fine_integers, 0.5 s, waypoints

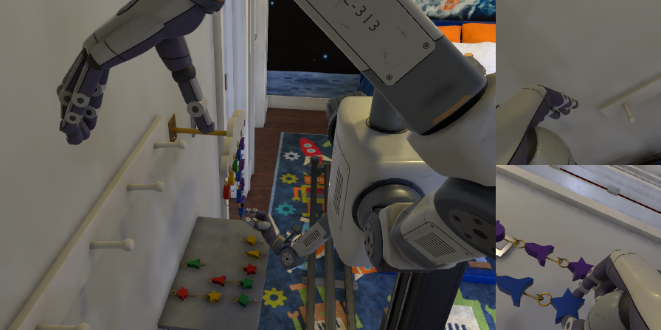R 330 -474 132, 94 -15 32, -15 -99 -1, 10, tips 15 29 124, 15 64 126, 7 45 63, -10 43 56, -22 42 51. L 414 368 921, 0 0 -100, -100 0 0, 96, tips 15 12 123, 21 -106 124, 4 -106 125, -13 -107 122, -28 -104 102. Base. Camera 310 763 1120, 1 -85 -53, -100 -1 0
32970,-47404,13197,17646,-1443,24502,1019,1520,2902,12425,1542,6381,12571,665,4460,6289,-1003,4340,5558,-2189,4187,5050,41422,36837,92108,22225,-22200,9,9600,1503,1197,12309,2112,-10564,12424,401,-10617,12531,-1256,-10692,12154,-2815,-10435,10223,0,0,0

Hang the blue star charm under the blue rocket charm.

33269,-47404,13051,16745,-1341,25079,0,1621,4017,12125,1700,5256,12201,661,4415,6315,-1015,4367,5538,-2150,4187,5051,41348,36849,92116,22225,-22198,14,9600,1502,1197,12309,2112,-10564,12424,401,-10617,12531,-1257,-10692,12154,-2815,-10435,10223,-3,-6,1
